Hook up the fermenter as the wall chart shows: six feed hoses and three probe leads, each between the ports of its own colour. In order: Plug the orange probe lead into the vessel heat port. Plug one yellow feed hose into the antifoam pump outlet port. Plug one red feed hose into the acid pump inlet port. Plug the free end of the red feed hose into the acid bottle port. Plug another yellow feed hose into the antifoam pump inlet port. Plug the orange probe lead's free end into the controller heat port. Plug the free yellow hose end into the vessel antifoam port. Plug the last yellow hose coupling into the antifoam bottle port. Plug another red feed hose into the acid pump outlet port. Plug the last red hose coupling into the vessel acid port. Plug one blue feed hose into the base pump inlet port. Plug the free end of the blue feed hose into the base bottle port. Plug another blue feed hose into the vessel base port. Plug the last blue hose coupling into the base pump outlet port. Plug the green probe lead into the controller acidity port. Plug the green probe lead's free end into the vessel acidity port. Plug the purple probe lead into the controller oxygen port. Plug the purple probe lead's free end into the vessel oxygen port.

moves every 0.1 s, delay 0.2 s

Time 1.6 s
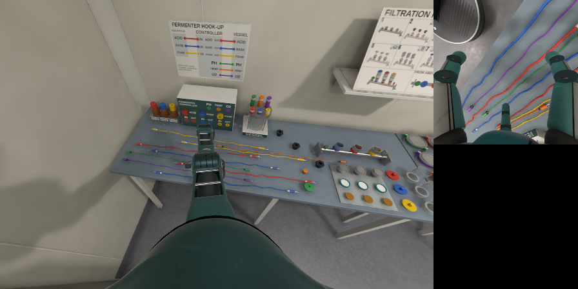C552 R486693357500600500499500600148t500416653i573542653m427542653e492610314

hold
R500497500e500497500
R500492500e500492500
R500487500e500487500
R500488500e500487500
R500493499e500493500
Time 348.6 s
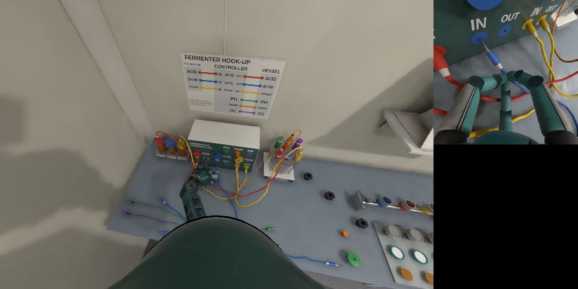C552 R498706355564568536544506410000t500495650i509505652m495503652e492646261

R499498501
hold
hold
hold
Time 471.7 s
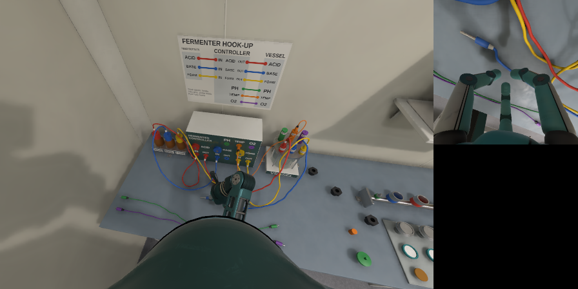C552 R506689315503600505600498495021t500481653i516509653m484509653e502647251

R492506504499503503500
R485511507497506506500
R484514507497506505500
R487514505498505504500
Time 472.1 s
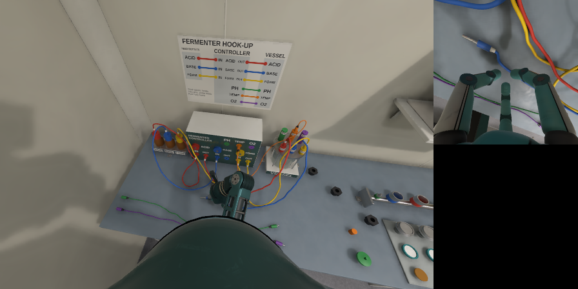C552 R504690316500600503600500492021t500481653i516509653m484509653e502647251

R493514502
R498512500
R500511499
R500509500
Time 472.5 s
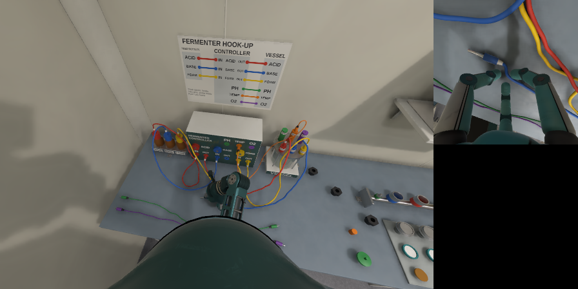C552 R499696318495600500599505486021t500481653i516509653m484509653e502647252

R500505500
Rt500505500i496498500m504498500
hold
Rt500505500
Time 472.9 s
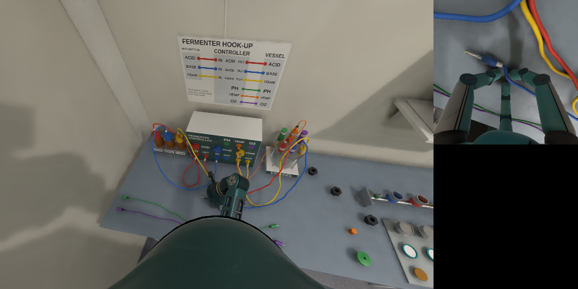C552 R499699318495600501599505487020t500481653i516509652m484509652e501647252

R499504500t500505500i497498501m503498501
Rt500505500
Rt500505500i497498501m503498501
Rt500506500i497498501m503498501
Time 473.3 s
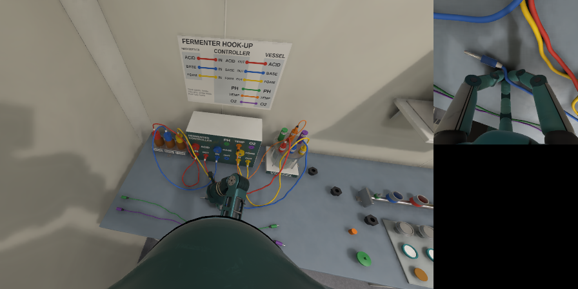C552 R499699318495600501599505487008t500488653i511506652m489506652e501647252

Rt500506499i496498500m504498500
Rt500505499i496497500m504498500
Rt500502499i495497500m505497500
Ri499499500m505497500
